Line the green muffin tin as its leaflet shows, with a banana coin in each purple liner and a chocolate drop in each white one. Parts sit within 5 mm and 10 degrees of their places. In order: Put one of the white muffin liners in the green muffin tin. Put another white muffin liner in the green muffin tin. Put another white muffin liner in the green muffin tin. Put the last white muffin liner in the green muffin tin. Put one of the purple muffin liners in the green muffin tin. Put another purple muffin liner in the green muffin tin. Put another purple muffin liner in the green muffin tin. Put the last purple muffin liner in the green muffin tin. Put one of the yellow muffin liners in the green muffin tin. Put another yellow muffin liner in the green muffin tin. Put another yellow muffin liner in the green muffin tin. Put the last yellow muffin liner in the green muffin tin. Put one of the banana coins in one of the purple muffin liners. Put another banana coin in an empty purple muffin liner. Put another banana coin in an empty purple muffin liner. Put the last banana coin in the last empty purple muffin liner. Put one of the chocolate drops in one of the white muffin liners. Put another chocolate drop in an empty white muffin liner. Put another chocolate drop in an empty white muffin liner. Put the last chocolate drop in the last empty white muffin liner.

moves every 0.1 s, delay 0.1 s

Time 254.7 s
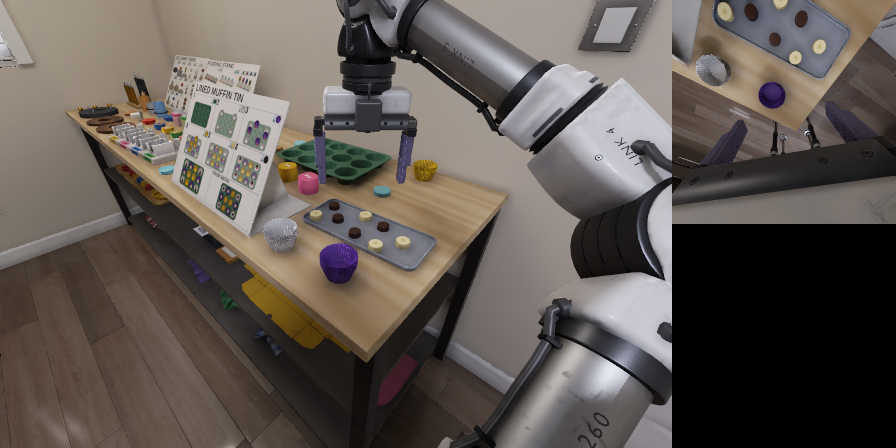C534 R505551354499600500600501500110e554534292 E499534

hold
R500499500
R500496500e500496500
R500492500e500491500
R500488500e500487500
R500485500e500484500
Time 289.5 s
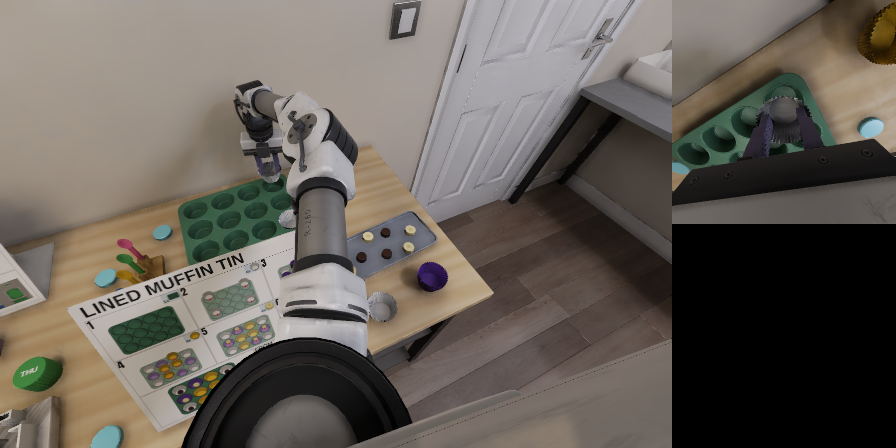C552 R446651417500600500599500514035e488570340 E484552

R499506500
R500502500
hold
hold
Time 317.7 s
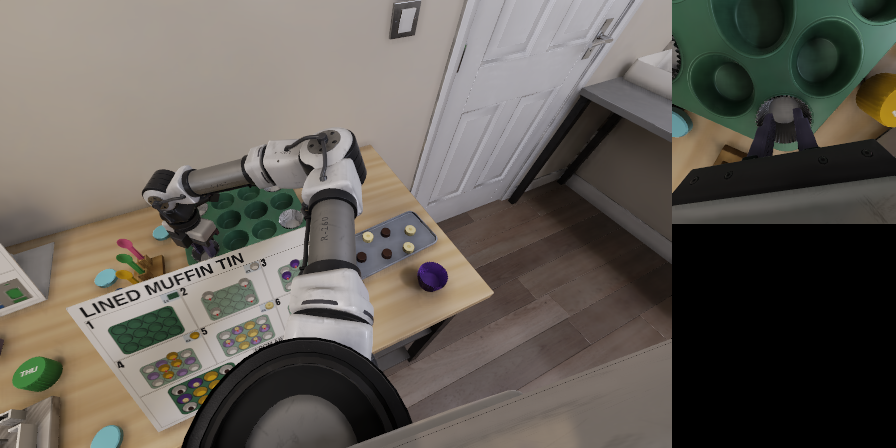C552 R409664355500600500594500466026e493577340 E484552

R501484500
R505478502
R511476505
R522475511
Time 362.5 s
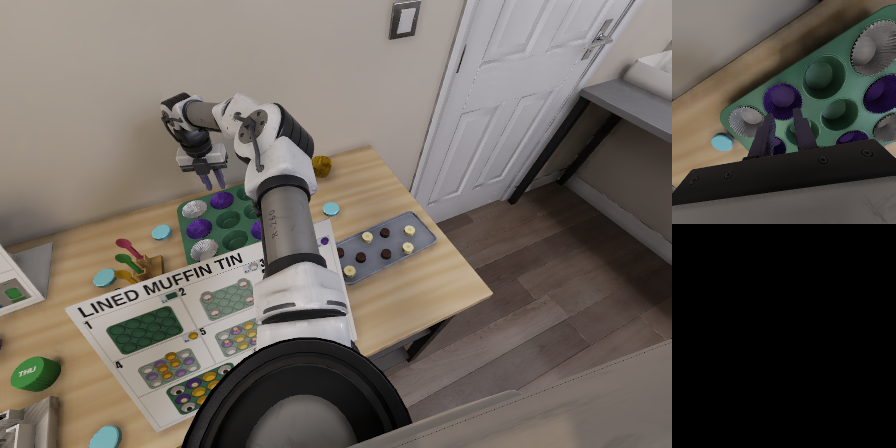C552 R410648399500600500599500514026e472566338 E484552

B503475505
B504470507
B504466508
B504463508
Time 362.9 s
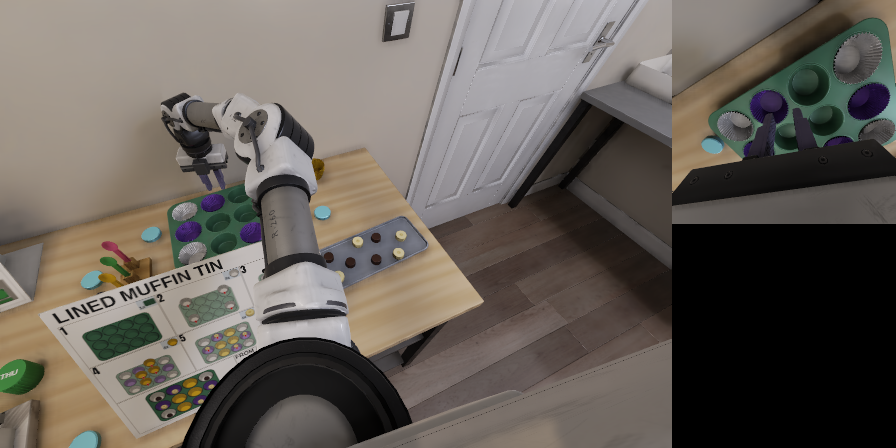C552 R410648399500600500599500514026e472566338 E484552

B504461508
B504460509
B505460509
B505461509
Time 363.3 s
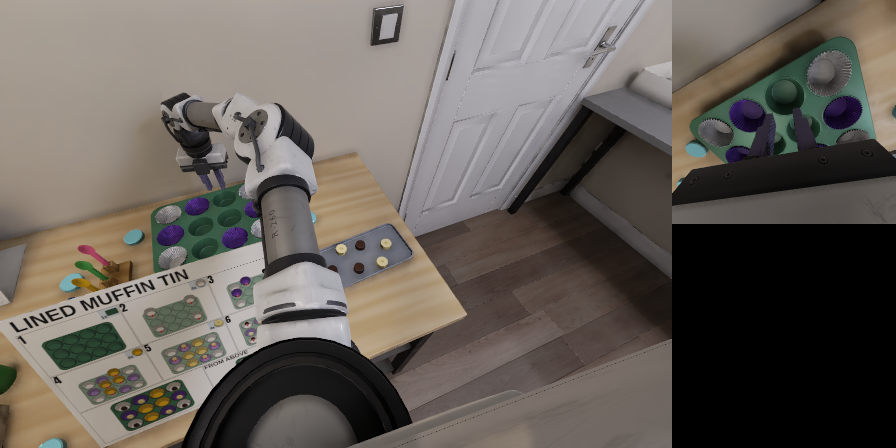C552 R410648399500600500599500514026e472566338 E484552

B504462508
B503465508
B503470507
B503475506
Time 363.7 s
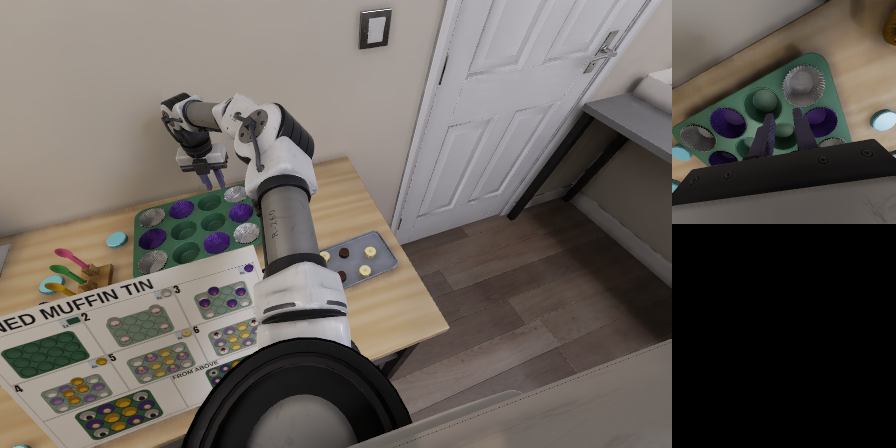C552 R410648399500600500599500514026e472566338 E484552

B503480504
B502486503
B501492502
hold
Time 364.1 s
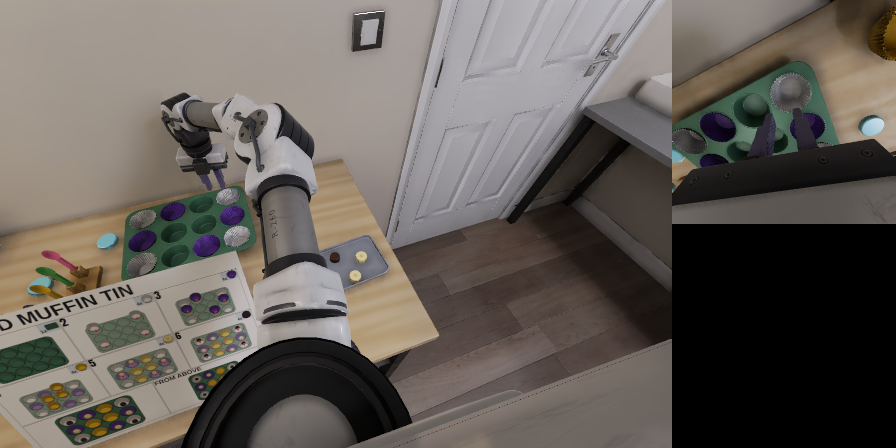C552 R410648399500600500599500514026e472566338 E484552

hold
hold
hold
hold
R507500501
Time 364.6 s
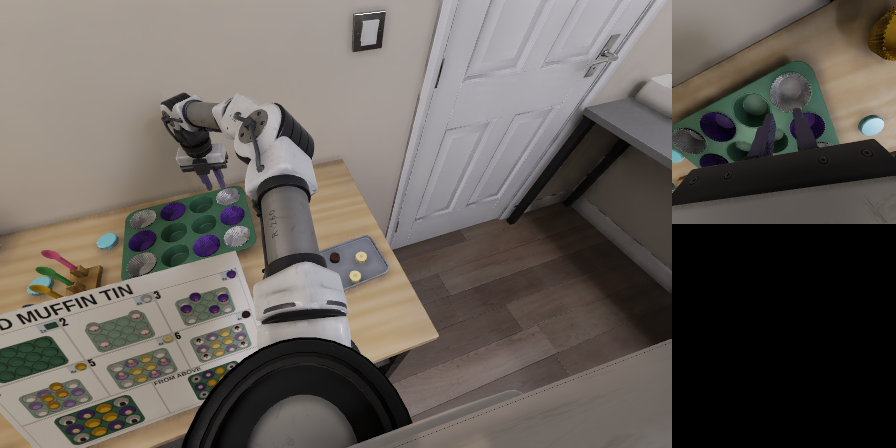C552 R410648399500600500599500514026e472566338 E484552

R515500502
R524500505500501500500
R532501507
R541501511500502500500
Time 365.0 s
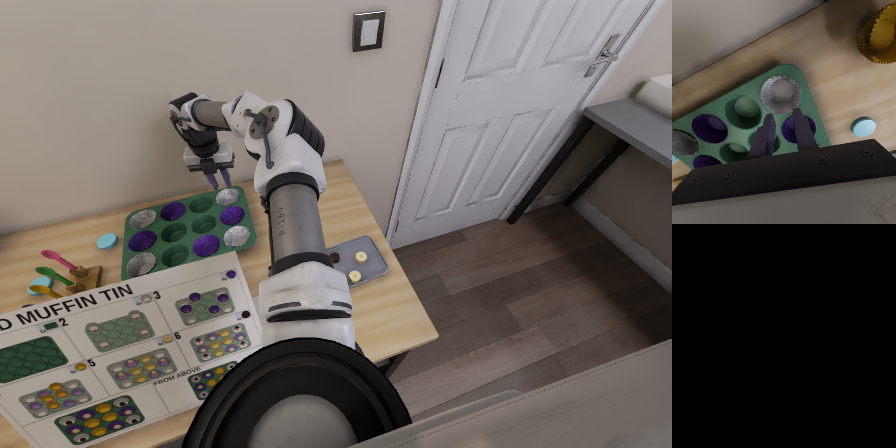C552 R418648401500600500599500513026e480564339 E484552

R546501516500503500500
R546502522500503500500
R544502526500503500500
R538503527500502500500
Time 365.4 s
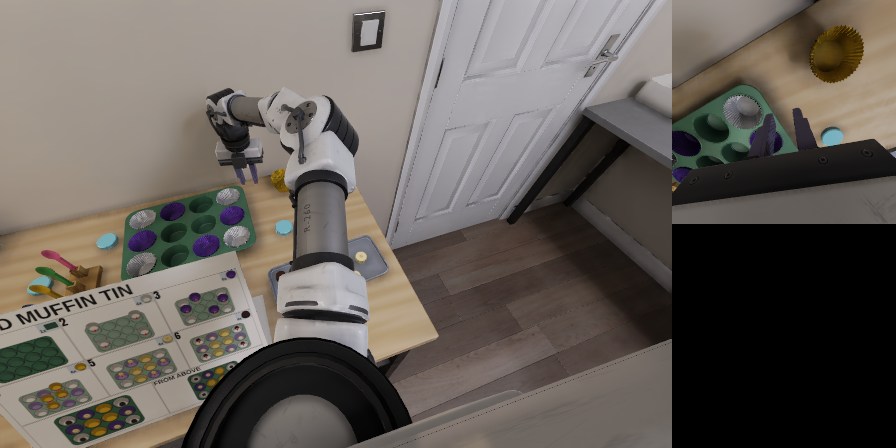C552 R437649408500600500600500509026e491566340 E484552

R531504526500502500500
R522506521
R515507515
R508505509
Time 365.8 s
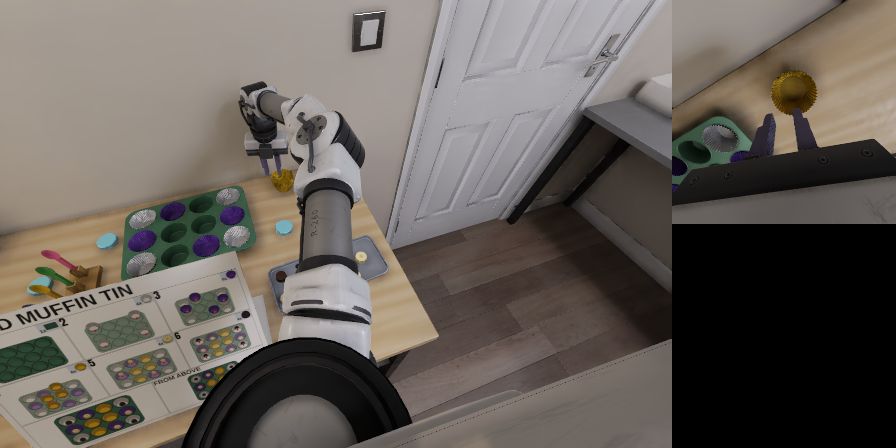C552 R450651418499600500600501507026e490572340 E484552

R504503505
R502501503
hold
hold
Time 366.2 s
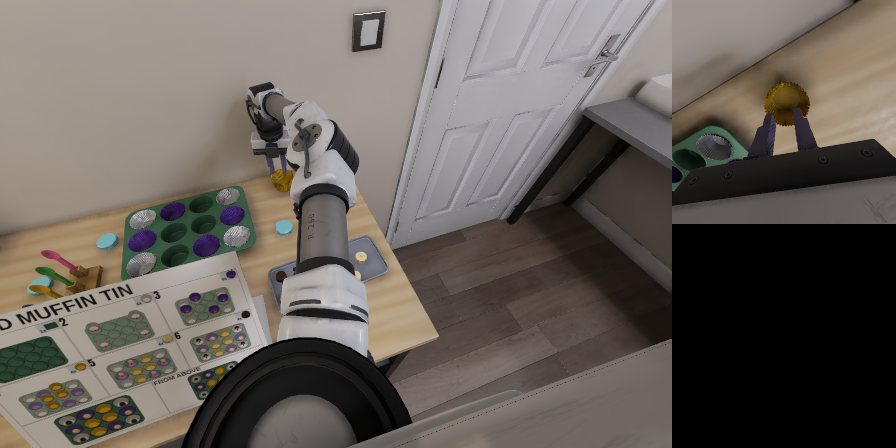C552 R452652420500600500600500507026e489574340 E484552

hold
hold
R502508502
R504516503
R503518502
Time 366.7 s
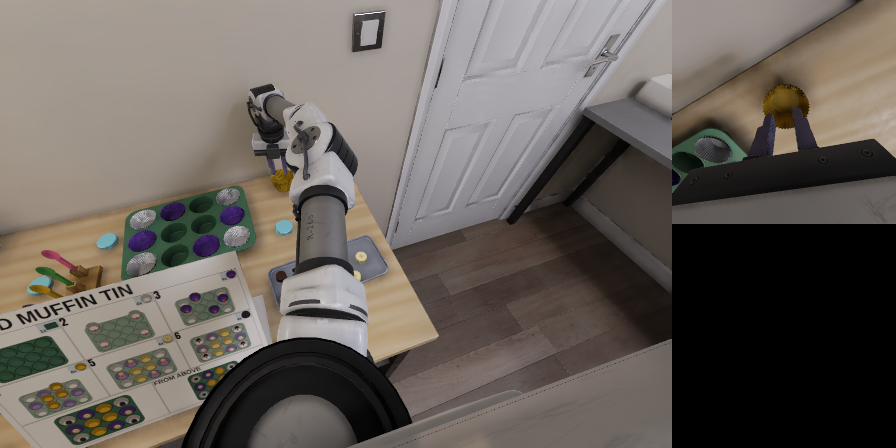C552 R453656421500600500600500507026e488576340 E484552

R501515501
R500511500
R499507500500500500510
hold
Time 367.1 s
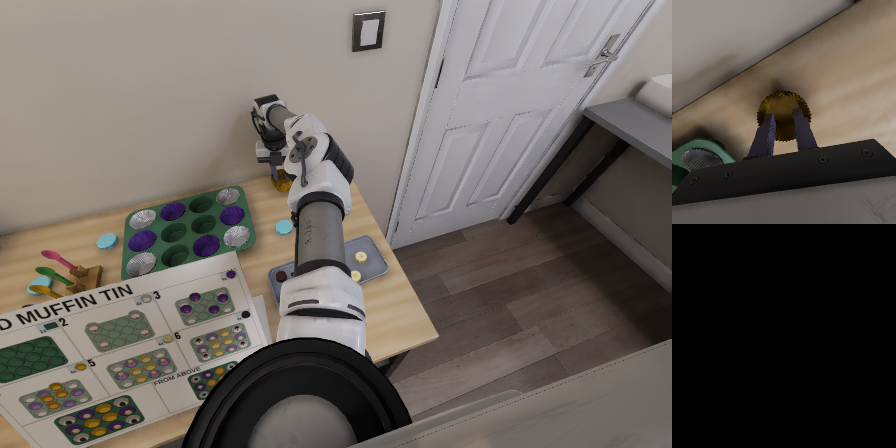C552 R453661421500600500600500507026e487580340 E484552

R500501500
hold
hold
hold
R500493500
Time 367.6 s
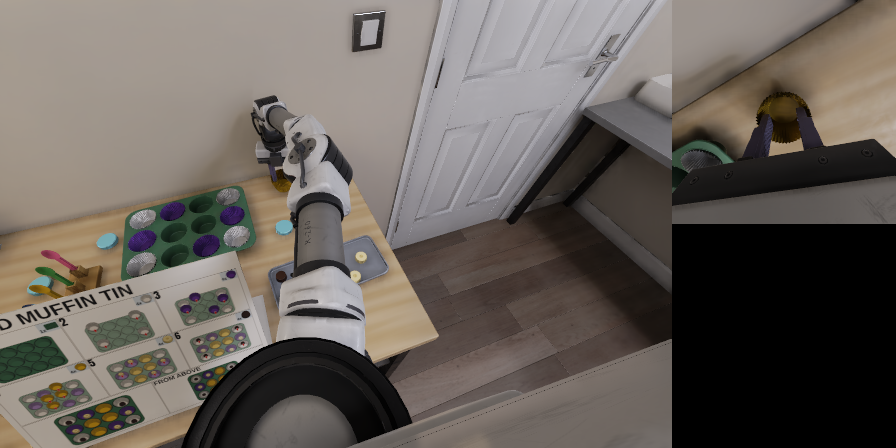C552 R453661421500600500600500507034e487580340 E484552

R500485500
R500477499
R497473497
R490471492e505474498
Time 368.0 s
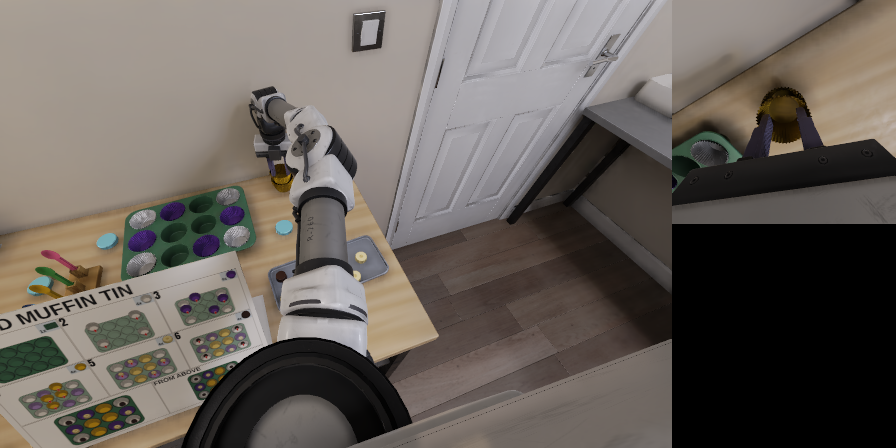C552 R452652421500600500600500507034e489574340 E484552

R481472485
R471481477
R462492472
R457499472
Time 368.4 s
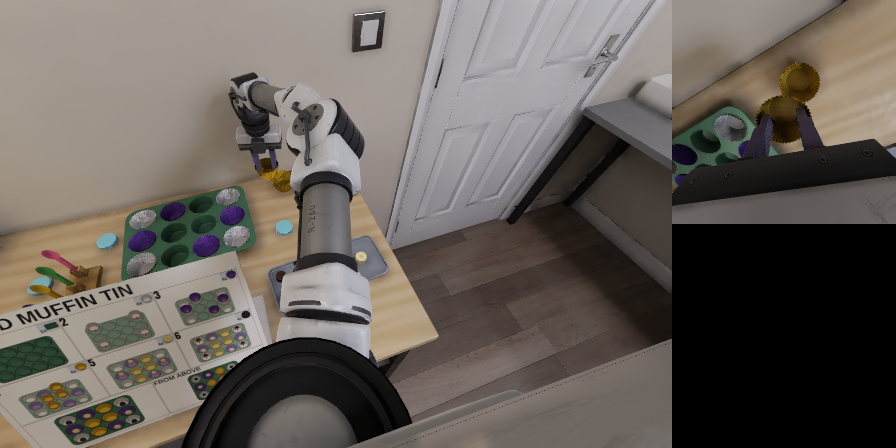C552 R440644412500600500600500507034e490564339 E484552

R456501474
R455504477
R453507480
R452510482
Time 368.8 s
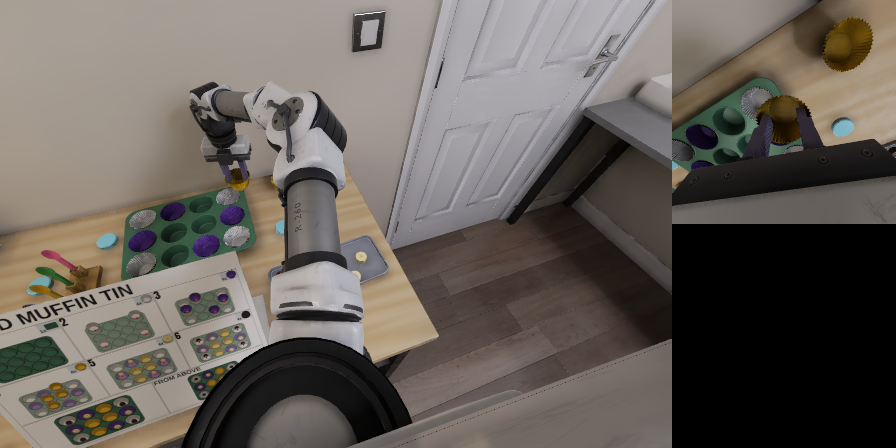C552 R420645402500600500600500507034e481563339 E484552

R453511485e462508496
R456510488e463510494
R461509491
R471510495
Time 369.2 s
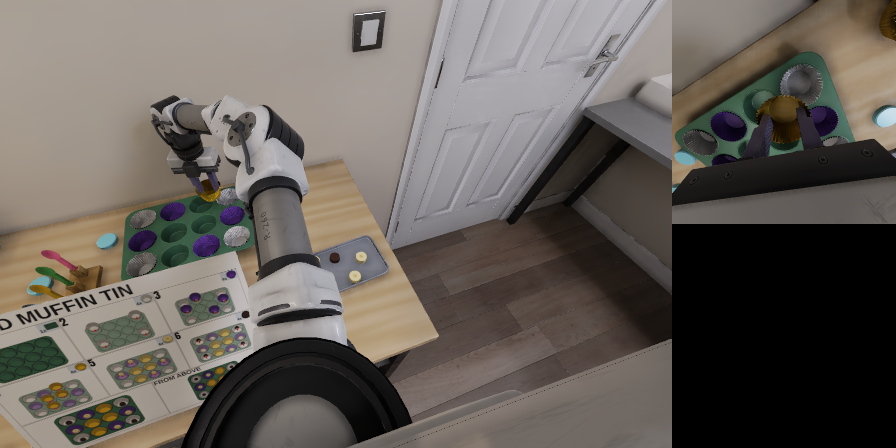C552 R401650396500600500600500507034e465568337 E484552

R480508497
R488505498
R493503499
hold
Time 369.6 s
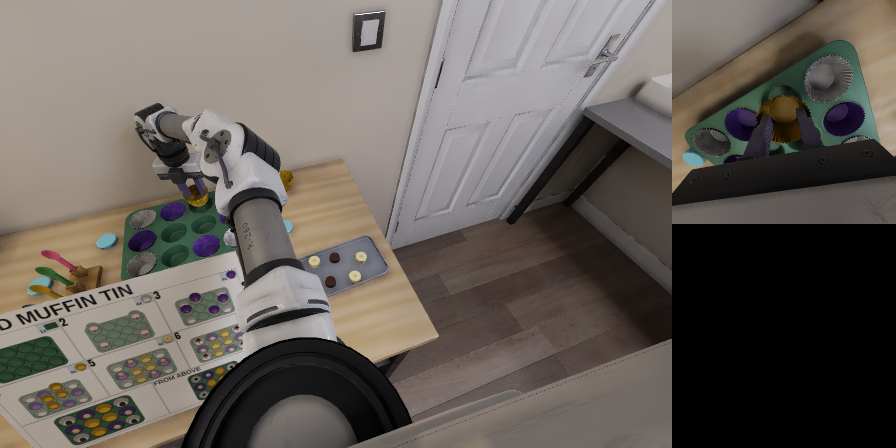C552 R395653395500600500600500507034e458572335 E484552

hold
hold
hold
hold
R500506501
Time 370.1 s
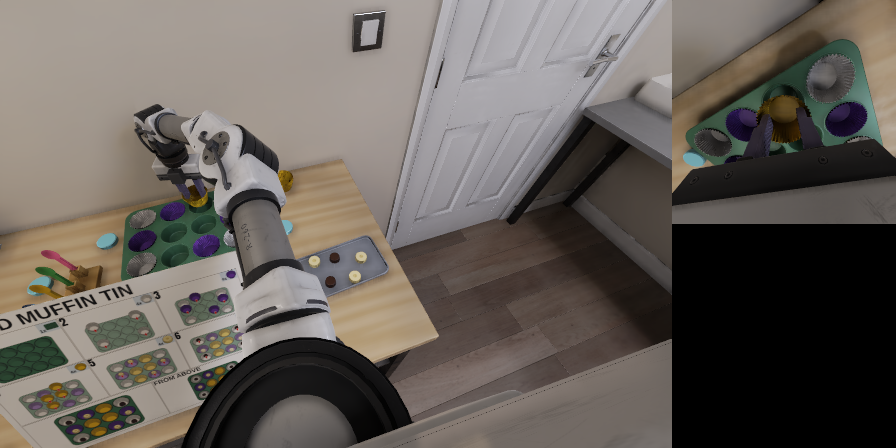C552 R395653395500600500600500507034e458572335 E484552

R500512501
R500518501
R500519501
R500517500
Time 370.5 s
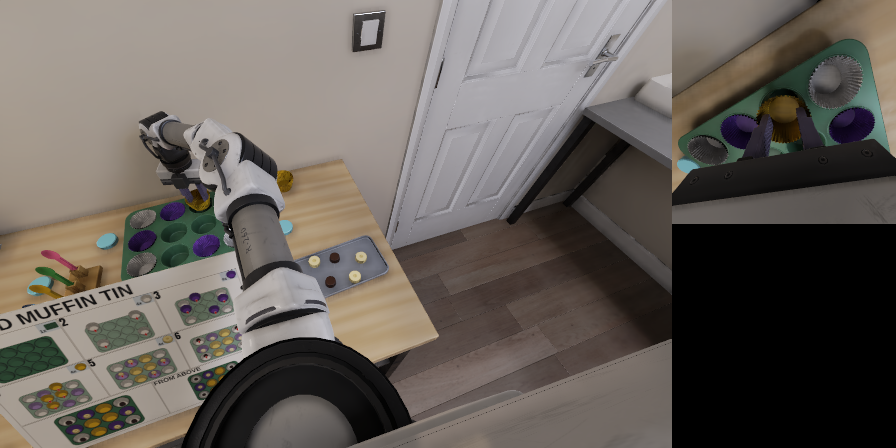C552 R395660396500600500600500507034e457577335 E484552

R500513500
R500509500
R500505500
R500502500
